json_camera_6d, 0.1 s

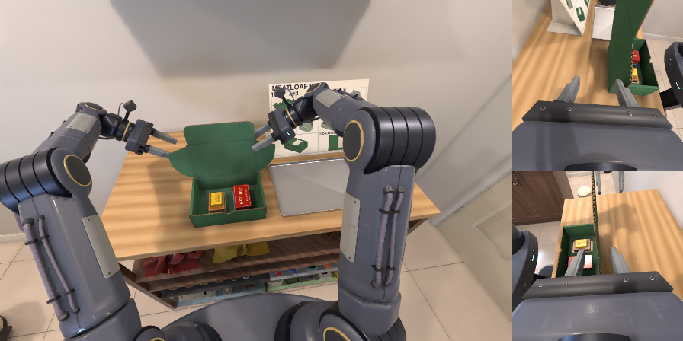R -3 -91 641, -81 48 34, -14 -72 68, 47. L -284 -76 681, 81 32 49, 14 72 -69, 66. Base. Head -8 47. Camera 624, 0 -68 -73
{"right": {"position": [-0.003, -0.091, 0.641], "rotation": [-0.571, -0.503, -0.648, -0.140, -0.718, 0.681], "gripper": 0.047}, "left": {"position": [-0.284, -0.076, 0.681], "rotation": [0.568, -0.623, -0.538, 0.135, 0.715, -0.686], "gripper": 0.066}, "base": [0.000, 0.000, 0.000], "head": [-0.140, 0.821]}

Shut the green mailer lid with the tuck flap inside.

{"right": {"position": [-0.026, -0.077, 0.650], "rotation": [-0.571, -0.504, -0.648, -0.140, -0.718, 0.682], "gripper": 0.007}, "left": {"position": [-0.280, -0.075, 0.682], "rotation": [0.568, -0.623, -0.537, 0.135, 0.715, -0.686], "gripper": 0.066}, "base": [0.000, 0.000, 0.000], "head": [-0.140, 0.821]}
